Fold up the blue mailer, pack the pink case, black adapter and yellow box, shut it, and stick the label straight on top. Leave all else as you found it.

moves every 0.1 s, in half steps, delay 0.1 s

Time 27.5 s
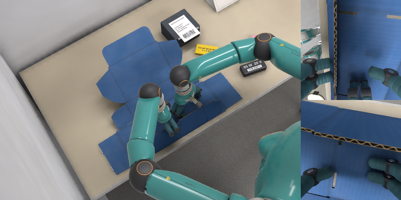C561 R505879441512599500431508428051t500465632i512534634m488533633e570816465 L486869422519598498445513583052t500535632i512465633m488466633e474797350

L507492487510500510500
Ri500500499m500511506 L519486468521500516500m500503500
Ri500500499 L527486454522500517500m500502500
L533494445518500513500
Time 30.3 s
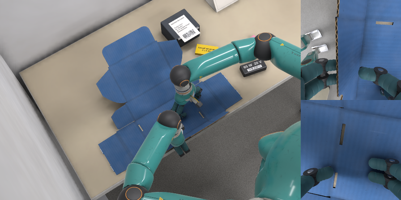C561 R505879441512599500431508428052t500465632i512534633m488534633e570816465 L494870404507599511448494585021t500520630i512482631m488482630e467792330

L483538517487500507500t500499500i500501500m500501500
L489538511491500506500t500499499i500502499m500503499
L493530507t500496497i500505497m500506497
Rm500515506 L494518503t500493495i500508496m500508496
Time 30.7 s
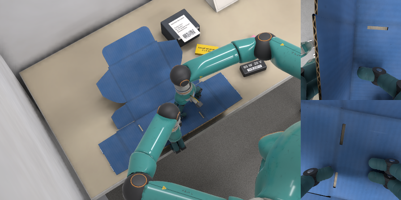C561 R505879441511599500431508428052t500465632i512534633m488534633e570816465 L490877408501600501447500585017t500518629i512484631m488484631e469795339

Lt500495497i500506497m500506497
Lt500496499i500506499m500506499
Lt500503504i500497502m500497502
Li500496503m500496503
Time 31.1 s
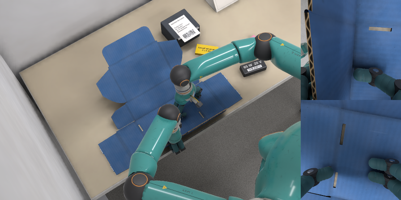C561 R506879441511599500431508428052t500465632i512534633m488534633e570816465 L490880407500600500447500585007t500512625i512488628m488488628e469797339

Li500495503
Lm500498502
L500502503i500499500m500499501
R507498502t500502500i500498500m500503502 Lt500494500i500506499m500500499
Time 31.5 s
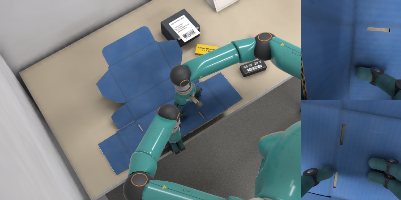C561 R505879441511599500431508428052t500465632i512534633m488534633e570816465 L490879408500600501447499585014t500515629i512484632m488484631e469797339

R513456504t500507498i500494499m500496500 Lt500495500m500501499
R517420506t500512496i500490497m500488496 Lt500496500i500501499
R520400512t500515494i500487496m500483494 L500500500t500497500
R531416506500496500500t500497499i500501499m500500497 L501504499t500497500
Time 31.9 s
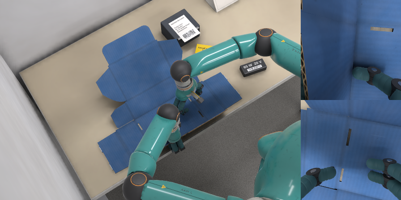C561 R508870442513599501431510428042t500471630i512529632m488531634e571811468 L489879408500600501447499585007t500511629i512488631m488485631e469797339

R544442499501488504500t500496501i500502500m500501499 L501508499t500502500i500501500
R560468489501480510500t500491502i500507501m500507500 L500510500t500496496i500506497m500506497
R572494477503474514500 L500510500t500490492i500511495m500511495
R580508470503468517500 L500512500t500491494i500508496m500508496
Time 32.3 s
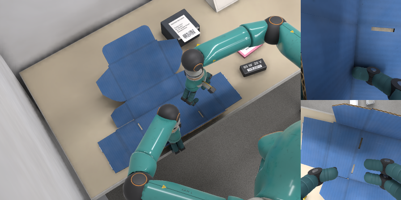C561 R517856442509600503437508423039t500471629i512528630m488528631e579805474 L490880408500600501447499585006t500510629i512488630m488486630e469797339

R582512467503466517500i500501500m500501500 L501516499t500491495i500507497
R578510468501468516500 L501516496i500507497m500505498
R572510471501470516500 L501516496t500491496
R555508479501476510500 Lt500491495i500508497
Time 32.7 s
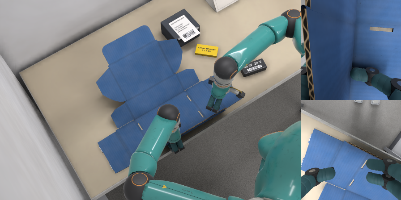C561 R534857436494600505456502410045t500468629i512530631m488531631e595807481 L489881409500600501447499585000t500508627i512491628m488490628e470797340

R527504490 Lm500506498
R504502499500498500500
hold
Lt500490495i500509496m500507498
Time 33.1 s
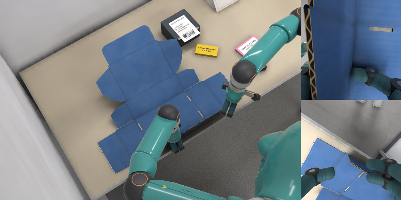C561 R541858433489599505466501406045t500468629i512530631m488531631e601808483 L489881409500600502447499585000t500507626i512491628m488490628e470798340

hold
hold
R497500500 Lt500489494i500510496m500508497
hold
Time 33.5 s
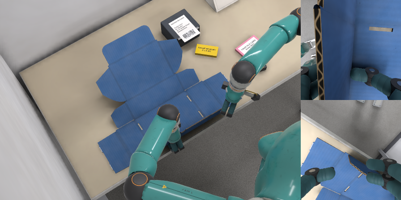C561 R541858433489599505466501406045t500468629i512530631m488531631e601808483 L489881409500600502447499585000t500507626i512491628m488490628e470798340

hold
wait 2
R497500500 L503516492 B500500499
R494500500500498500500 L502516490497498500500 B500501497
R492502497 L500516486 B501501494
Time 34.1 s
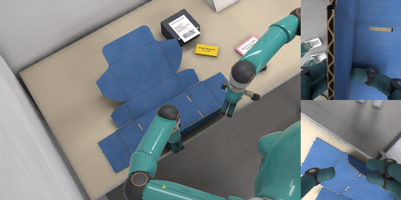C561 R541858433489599505466501406045t500468629i512530631m488531631e601808483 L489881409500600502447498585000t500507626i512492628m488491628e470798340

R492502494500496500500 L499516482499496499500 B501501491
R489500494500496500500 L496516479497494497500 B500502490
R487500493500494500500 L495514477497494497500 B500502488
R487500490500494500500 L493516473497494500500 B501502485
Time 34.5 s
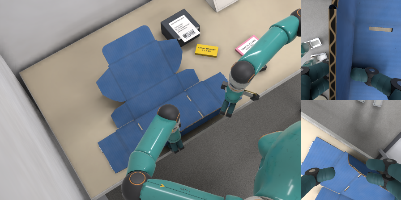C561 R540858433489599505466501406045t500468629i512530631m488531631e601808482 L489881409500600502447499585000t500507626i512492628m488491628e468797340

R486500491500494500500 L493516470497494500500t500488493i500510495 B501502483
R483500491500492500500 L492516469499492499500 B501503482
R480500488500492500500 L492516466497490497500 B501503481
R479500487500492500500 L491516465496490499500 B501503479
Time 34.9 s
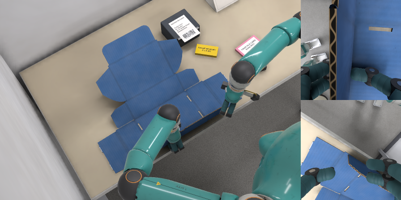C561 R541858433489599505466501406045t500468629i512530631m488531631e603809480 L489881409499600502447498585000t500507627i512492628m488491628e465797341

R479502487500492500500 L489516463497490500500 B501503478
R479502487500490500500 L491516462499490499500 B501503477
R480500486500490500500e477494494 L491516462497490497500e492496472 B501503477
R479500487500490500500 L491516462497490497500 B501503477
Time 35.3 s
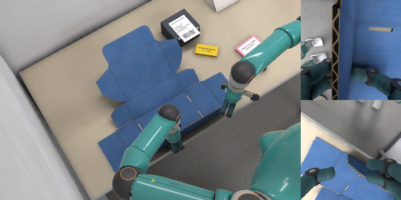C561 R540859433489599505466501406045t500468629i512530631m488531631e605809477 L489881409499600502447498585000t500507627i512492628m488491628e461796343

R478500486500492500500 L491516462497490500500 B502503477
R478502486499492499500 L491516462497490500500 B502503477
R478500488499490501500 L491516462497490497500 B501503477
R479500487499490501500 L491514465497490497500 B501503477
